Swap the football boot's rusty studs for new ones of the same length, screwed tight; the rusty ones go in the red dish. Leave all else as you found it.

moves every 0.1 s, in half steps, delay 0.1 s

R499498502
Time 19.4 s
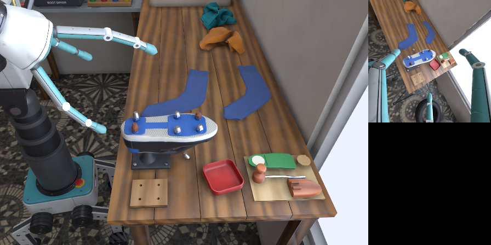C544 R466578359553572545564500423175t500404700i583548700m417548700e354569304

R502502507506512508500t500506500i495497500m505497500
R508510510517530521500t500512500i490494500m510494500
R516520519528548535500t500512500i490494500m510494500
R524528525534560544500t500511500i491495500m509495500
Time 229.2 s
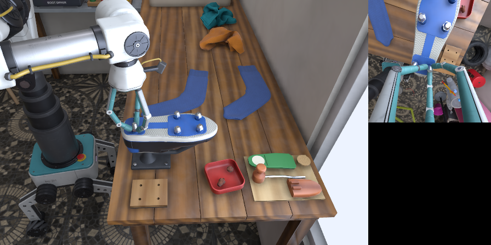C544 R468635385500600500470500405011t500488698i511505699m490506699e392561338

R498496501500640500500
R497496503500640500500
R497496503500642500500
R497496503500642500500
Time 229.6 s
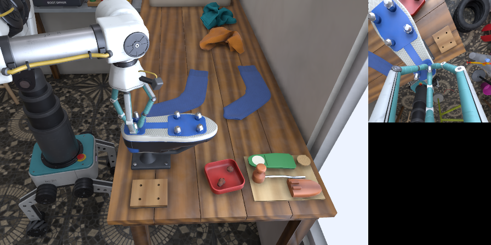C544 R468635385500600500406500466011t500488698i511505699m490506699e391556339

R497496503500638500500
R497496503500624500500i473487488m524484488
R497494503500604500500
R497494503500576500500
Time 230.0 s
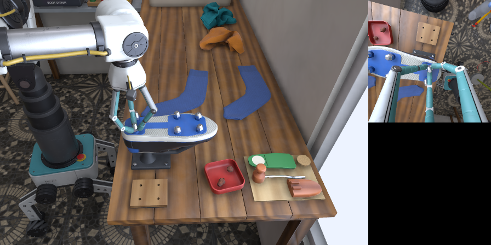C544 R468635385500600500406500535011t500488698i511505699m490506699e391552341

R497496503500554500500
R497496503500538500500
R497496503500532500500
R497494503500530500500e498500499
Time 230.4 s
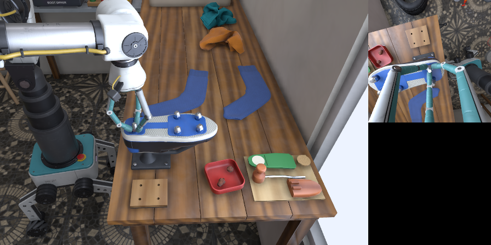C544 R468635385500600500426500567011t500488698i511505699m489506699e391549342

R497494503500530500500
R497496503500530500500
R497496503500528500500
R497496503498528499500
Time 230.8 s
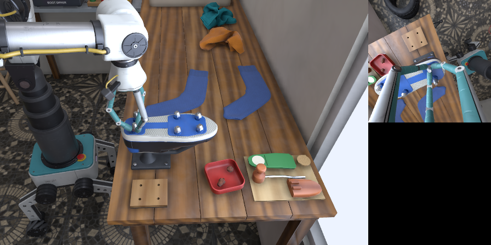C544 R468635385500600500441500581011t500488698i511505699m490506699e391547342

R497494503498530499500
R497494503500530500500t500518493i472489487m523483488
R497496503500530500500
R495496503501530498500
